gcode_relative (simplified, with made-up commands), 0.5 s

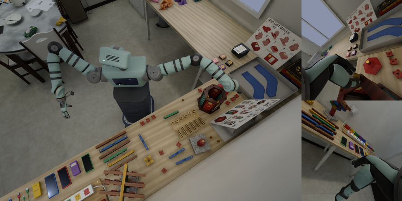R 315 -459 955, 0 0 -100, 100 0 0, 81, tips 13 -10 103, 18 89 104, 3 90 105. L 159 776 1010, -2 4 -100, 95 -33 -4, 22, tips 13 -22 105, 17 -57 105, 3 -57 106. Base. Camera 777 235 2052, -44 -4 -90, 0 100 -4

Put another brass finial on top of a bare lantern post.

T2 G91 G1 X-0.9 Y-0.5 Z15.2
